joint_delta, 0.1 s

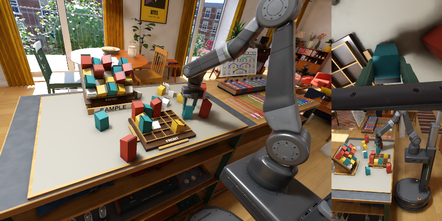R joints -18 35 94 0 52 38, 514 81 83, 0 0 -100, -34 -94 0, 44. Torso joints 488. Base. Camera -74 625 515, 71 -48 -51, -48 -87 14

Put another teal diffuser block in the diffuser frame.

R492473491500536528489 B500500500
